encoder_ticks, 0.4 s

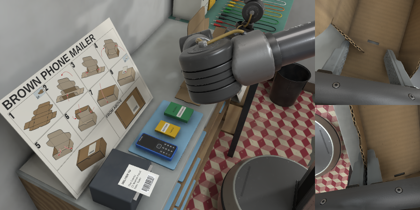R joints 77 17 -111 115 -56 -35 89, 417 -49 876, 21 26 -94, 98 -2 21, 3. L joints 70 38 -104 106 -34 -14 58, 480 105 882, 16 -54 -83, -99 -9 -13, 60. Torso joints 830. Base. Camera 281 895 1524, 29 -65 -70, -90 -43 2
2923,2236,780,3354,1413,1650,3063,3,2850,2475,868,3257,1659,1887,2712,60,830,0,0,2048

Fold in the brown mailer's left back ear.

2923,2235,780,3351,1414,1652,3063,0,2917,2318,832,3215,1513,1819,2836,60,830,0,0,2048
